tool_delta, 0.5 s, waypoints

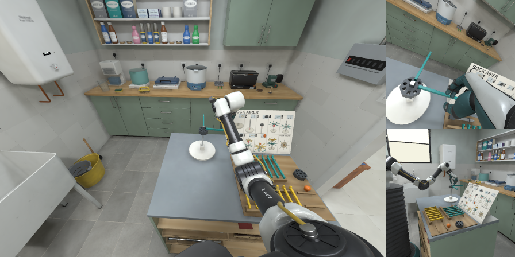R 169 441 618, -14 99 -3, 31 7 95, 16, tips 15 31 125, 23 62 125, 6 63 126, -10 40 65, -21 39 59. Base. Camera 692, 0 60 80, 100 0 0

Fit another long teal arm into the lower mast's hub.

R320488538504484567501t500500500i500500500m500499500r500501501l500500500 B500500500
